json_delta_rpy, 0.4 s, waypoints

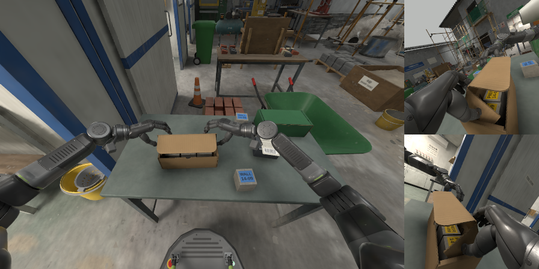R 493 -43 154, 7 60 -80, 46 69 56, 59, tips 15 10 124, 21 85 125, 4 83 125, -12 83 122, -27 85 109. L 486 171 155, 11 -59 -80, -51 66 -56, 54, tips 14 -13 125, 21 -84 126, 4 -81 125, -13 -78 122, -27 -80 109. Base. Head 0 45. Camera 95 1 600, 68 0 -73, 0 -100 0

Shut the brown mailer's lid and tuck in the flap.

{"right": {"position": {"x": -0.6, "y": 0.0, "z": -0.7}, "rotation": {"roll": -0.3, "pitch": 0.2, "yaw": 0.1}, "grip": 0.65, "thumb": {"thumb_x": 2.0, "thumb_y": -3.0, "thumb_z": 0.0}, "index": {"index_x": 0.1, "index_y": -1.2, "index_z": 0.0}, "middle": {"middle_x": 0.0, "middle_y": 4.0, "middle_z": 0.0}, "ring": {"ring_x": 0.0, "ring_y": 4.0, "ring_z": 0.0}, "little": {"little_x": 1.0, "little_y": 1.0, "little_z": 0.0}}, "left": {"position": {"x": 6.1, "y": 15.2, "z": 18.4}, "rotation": {"roll": 1.5, "pitch": 1.1, "yaw": 1.9}, "grip": 0.55, "thumb": {"thumb_x": 0.9, "thumb_y": 0.2, "thumb_z": 0.0}, "index": {"index_x": 0.1, "index_y": 1.7, "index_z": 0.2}, "middle": {"middle_x": 0.0, "middle_y": 0.1, "middle_z": 0.0}, "ring": {"ring_x": 0.0, "ring_y": 1.3, "ring_z": 0.0}, "little": {"little_x": 0.0, "little_y": 1.8, "little_z": 0.0}}, "base": {"forward": -0.1, "left": -0.1, "turn_left": 0.0}}
